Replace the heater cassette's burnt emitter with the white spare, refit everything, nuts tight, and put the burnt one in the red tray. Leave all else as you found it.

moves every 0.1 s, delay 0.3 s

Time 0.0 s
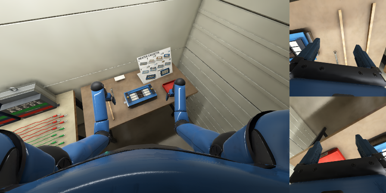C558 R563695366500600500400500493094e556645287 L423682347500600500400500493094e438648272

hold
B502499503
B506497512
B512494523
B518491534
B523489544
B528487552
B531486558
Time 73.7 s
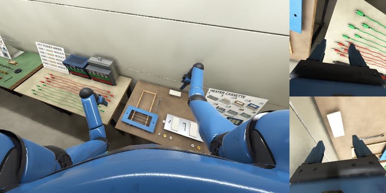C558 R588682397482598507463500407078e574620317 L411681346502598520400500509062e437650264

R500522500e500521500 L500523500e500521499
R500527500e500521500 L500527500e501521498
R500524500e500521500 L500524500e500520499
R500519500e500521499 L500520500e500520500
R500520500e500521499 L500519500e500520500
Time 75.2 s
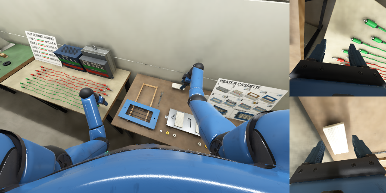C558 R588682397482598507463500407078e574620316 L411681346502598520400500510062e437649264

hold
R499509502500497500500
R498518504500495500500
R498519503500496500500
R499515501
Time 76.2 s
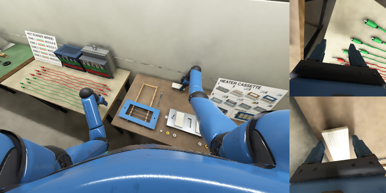C558 R587690398481598506468500405078e574617319 L411681346502598520400500509062e437650264

hold
hold
hold
hold
hold
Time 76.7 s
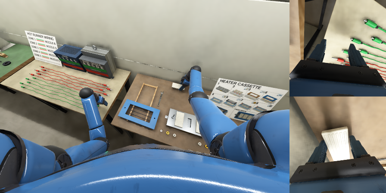C558 R587690398481598506468500405060e574617319 L411681346502598520400500509062e437650264

hold
R500498500 L500498500
R500493500e499494499 L500493500e500493500
R500485500e499486499 L500485500e500485500
R500477500e500482499 L500479500e500480501
R500473499e499483498 L500476499e499480501
R500476499e499483498 L500477499e500480501
R500480500e500481499 L500480499e500480500
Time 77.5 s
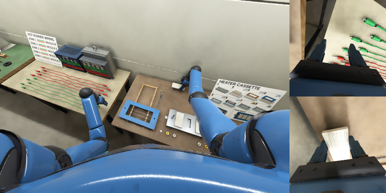C558 R587690398481598506468500405060e574617319 L411681346502598520400500509062e436650264

R500480500e500481500 L500481500e500481500
R500479500e500481499 L500481500e500481500
R500481500e500481499 L500481499e500480500
R499480500e500481500 L500481499e500480499
R499480499e500481499 L499481499e500480500
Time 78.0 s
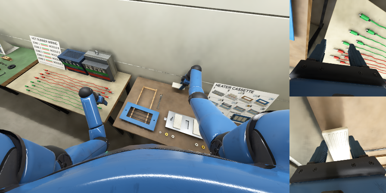C558 R587688398481598506468500405060e574618319 L411679346502598520400500509062e436650265

R500479499e500481499 L499480499e500480500
R500481500e500480500 L500482500e500480499
R500487500e501479501 L500488500e501482498
R500494500e500488501 Le501490498
hold
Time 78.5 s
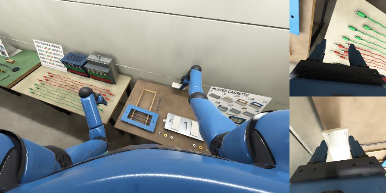C558 R587688398481598506468500405060e574618319 L411679346502598520400500509062e436650265

hold
hold
hold
R495499493500504500500
R490500486500509500500
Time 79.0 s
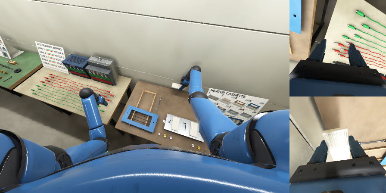C558 R587690398481598506468500405060e574617319 L411681346502598520400500509062e436650264

R484500479501513500500 L500499499
R481499475501516501500
R480500472500517501500
R479500473499517500500
R479501474500517500500
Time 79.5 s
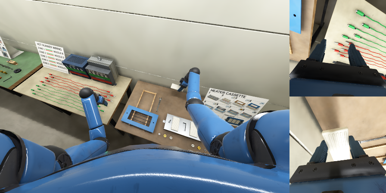C558 R583690392483598509457500410060e570627310 L411681346502598519400500509062e436650264

R480501474500517501500
R480501473500517501500
R481501473500517500500
R480501473500517500500
R480500473500517501500
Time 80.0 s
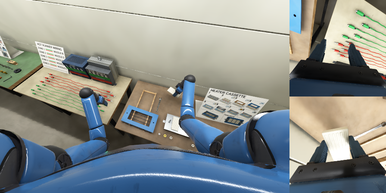C558 R572691378486598514429500429060e562642292 L411681346502598520400500509062e436650264

R480500473500517501500
R480501473500517500500
R480501473500517500500
R480501473500517501500
R480501473500517501500
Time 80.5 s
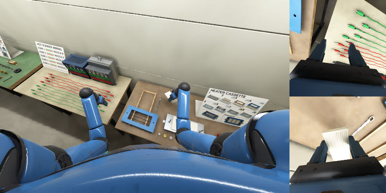C558 R561691363491598518410500456060e555650274 L411681346502598520400500509062e436650264

R480501473499517500500
R481501473499517500500
R482501474500516500500
R485500479500513501500
R489500485500509501500
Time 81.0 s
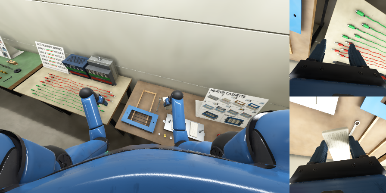C558 R550692348498598520401500488060e552652258 L411681346502598520400500509062e436650264

R494500492500505500500
hold
hold
hold
B500500499
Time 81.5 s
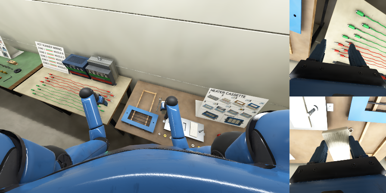C558 R543693338502598520400500510060e552653249 L411681346502598520400500509062e437650264

B494496491
B485489476
B475481461
B468477452
B464475447
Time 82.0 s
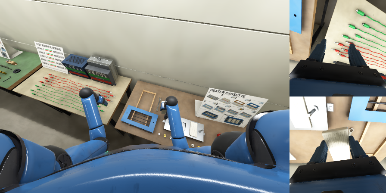C558 R544693338502598519400501510060e553653249 L411681346502598519400500509062e437650263

B466476449
B473480458
B482488472
B493496488
hold
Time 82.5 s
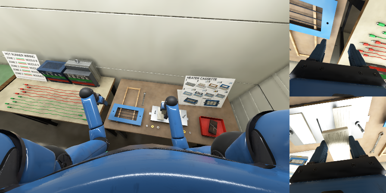C558 R542693339501598520400500510060e550653250 L410680346501598520400500510062e434650265

hold
hold
hold
hold
hold
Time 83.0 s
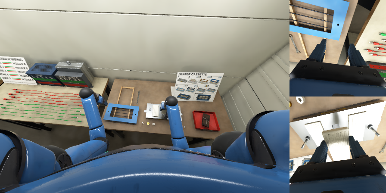C558 R544693338502598519400501510060e554653249 L411681346502598519400500509062e438650263

hold
hold
hold
R501513502
R503527502
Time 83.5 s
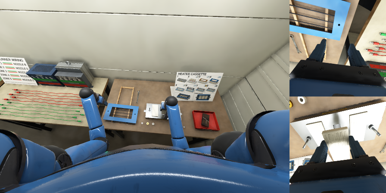C558 R543693338502598520400500510060e552653250 L411681346502598520400500509062e436650265

R503530501
R501526500
R500515500
hold
hold
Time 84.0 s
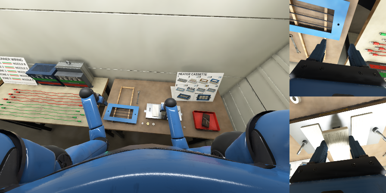C558 R544702339502598519400500510060e552653249 L411681346502598520400500509062e436650264

R500499500
R500500499500499500500
R500506499
R500512499
R500512499
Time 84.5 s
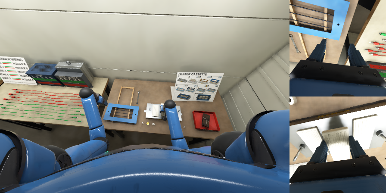C558 R544706339502598519400500510060e553653248 L411681346502598520400500509062e437650264

R500508500
R500507500
R500507500
R500505500
R500504500500500500510
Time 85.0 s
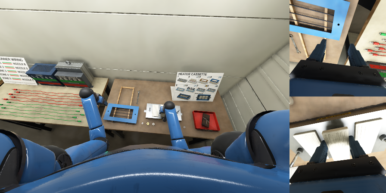C558 R544712339502598519400500509060e552653248 L411681346502598520400500509062e436650264

R500502500
hold
hold
hold
hold
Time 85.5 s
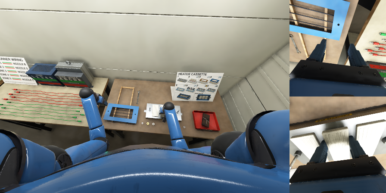C558 R544714339502598520400500509064e552653249 L411681346502598520400500509062e436650264

hold
hold
hold
R500500499
R501500499
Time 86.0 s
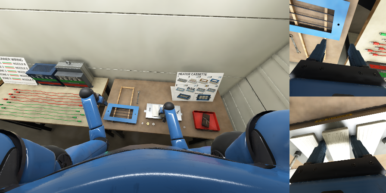C558 R544715339502598519400500509070e552653249 L411681346502598520400500509062e437650264

hold
R500499500
hold
R500497500
R500486500 L500503500
R500473500 L500506500499500500500
R500465499 L500509499498500500500
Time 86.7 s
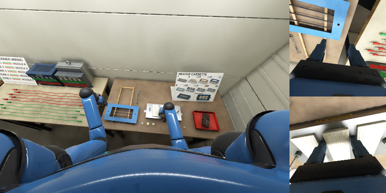C558 R544714339502598519400500509070e552653248 L411681346502598520400500509062e437650264

R497464499500500500493 L500511499497500500500
R484472499499500500500 L500514499497500501500
R468483500497500500500 L500515500497500501500
R455493500496501500500 L500518500496501500500
R447499499495501501500 L499519500496501500500
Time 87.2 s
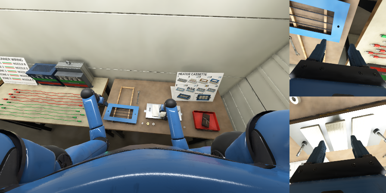C558 R543700339502598520400500509070e552653249 L411685346502599517400501509062e437650264

R445500498495500502500 L499519500496500501500
R445500498495500502500 L500519500496500501500
R445500498495501501500 L500519499497501500500
R445500498495501501500 L500518499497501500500
R445501498495501501500 L500516500497501500500
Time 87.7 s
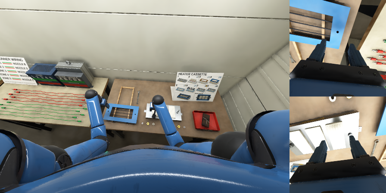C558 R519696338502599513400501510063e549652258 L411695346501600509401500510062e437650266

R445504498495501501500 L500515500497501501500
R450514498496500502500 L500513499497500501500
R458523499497500502500 L500510499498500500500
R474527499498500501500 L500507500498500500500
R489525499499500501500 L500505500
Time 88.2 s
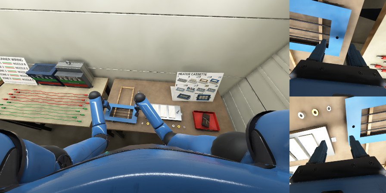C558 R489697337502600504401501512063e536649272 L411705346500600503401500512062e436649268

R498516499
hold
hold
R500500500
R500501500 L500502500
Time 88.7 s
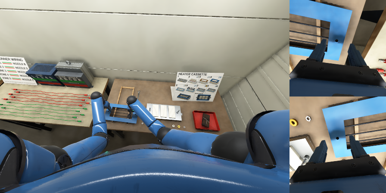C558 R477709336500600500401500512063e529646276 L411709346500600500401500512062e436648270

R500508501 L501509499
R501515502500501500500 L502516499
R501518501 L503518499
R501517501 L502517500
R501511500 L500512500
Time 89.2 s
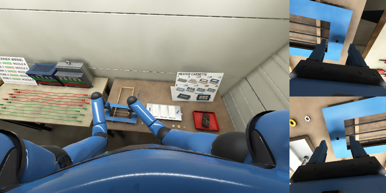C558 R477710337500600500401500512063e529646277 L411710346500600500401500512062e436648270

R500505500 L500506499
hold
R500500500 L500500499
R500500500500500500475 L500499500500501500476
hold
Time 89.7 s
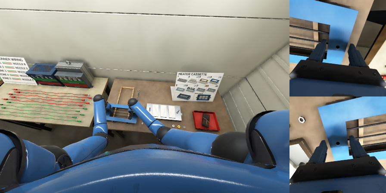C558 R477718337500600500401500513063e529645277 L411718345500600500401500512062e436648270

L500500500500500500500
hold
hold
hold
hold
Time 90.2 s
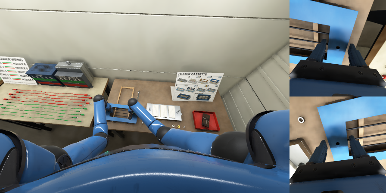C558 R477718337500600500401500513063e528645278 L412718345500600500401500513062e436648270

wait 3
R502487499 L499486500
R503473500 L500471500
R507460500 L504458500
R515455500 L512454500
R530462500 L527461500
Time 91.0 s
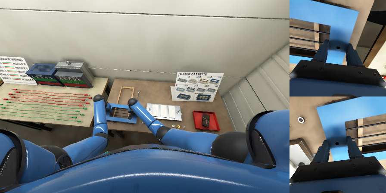C558 R477716337500600500401500512049e529646277 L412716345500600500401500512049e436649269

R544474501 L541473501
R552486502 L549485501500499500500
R555495502500500499500 L552494501
R555499502 L552498501
R555499502499500499500 L552498501
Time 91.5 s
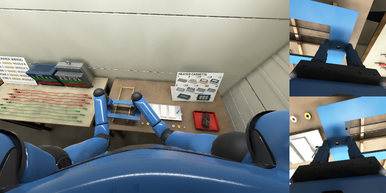C558 R488697338499600500401499512049e536648273 L424697345500600500401500512049e440649268

R555499501 L551498501
R555499501 L552498502501500500500
R555499501 L552498502
R555499502500500498500 L552498502
R555499502 L552499501
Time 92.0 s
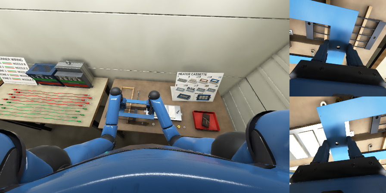C558 R517696339499600500401499510049e546651265 L452696346500600499401500511049e446649267

R555499501 L552499501
R555498502499500498500 L552498501501500500500
R554498502 L551498501501499500500
R554499502 L551498502
R552499502 L549499502
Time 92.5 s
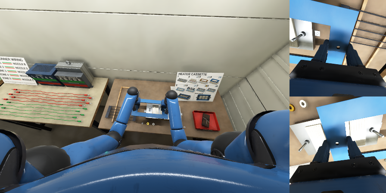C558 R546696340498600501401498510049e551652261 L482696346500600499401500510049e455647272

R541501501499500498500 L538501501
R528503501 L525503500
R514505500 L511504500
R504505500 L501505500
R500506499 L497506500
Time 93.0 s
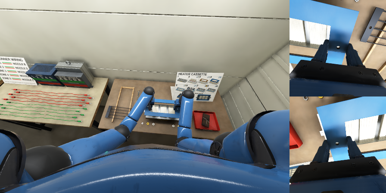C558 R573696341498600500400498509049e555652264 L508696347500600499400500509049e466642279

R500506499 L497505500
R501504500 L498502501501500500500
hold
hold
L498498500
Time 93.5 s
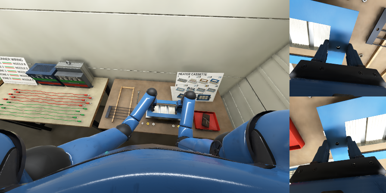C558 R577700341499600500400499509049e556652265 L512700347500600499400500509049e469641280

R501500500 L498500500
R501509500 L498508500
R501519500 L497517500
R501523500 L498522501
R501522500 L498521501
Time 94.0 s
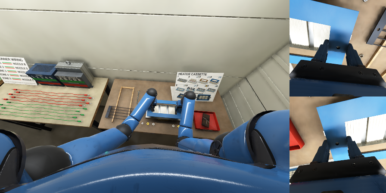C558 R577700341499600500400499509049e556652265 L512701347500600499400500509049e468641280

R501515500 L498514500
R501507500500500498513 L498506500501500500513
hold
hold
hold
